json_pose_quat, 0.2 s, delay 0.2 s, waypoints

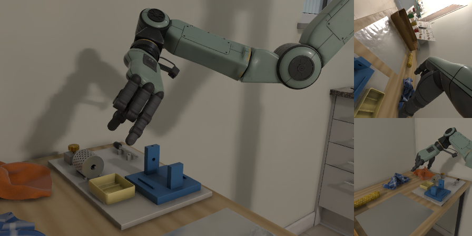R 714 -148 175, 55 3 -83, 7 99 9, 77, tips 20 -9 149, 20 121 150, 8 53 90, -14 49 80. Camera 941 471 378, -47 -84 -26, -88 48 5
{"arm": {"position": [0.714, -0.148, 0.175], "rotation": [0.286, 0.047, 0.957, 0.030], "gripper": 0.077, "thumb": [0.020, -0.009, 0.149], "index": [0.020, 0.121, 0.150], "middle": [0.008, 0.053, 0.090], "ring": [-0.014, 0.049, 0.080]}}

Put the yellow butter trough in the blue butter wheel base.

{"arm": {"position": [0.716, -0.192, 0.149], "rotation": [0.317, -0.065, 0.946, 0.031], "thumb": [0.020, -0.010, 0.148], "index": [0.020, 0.122, 0.150]}}
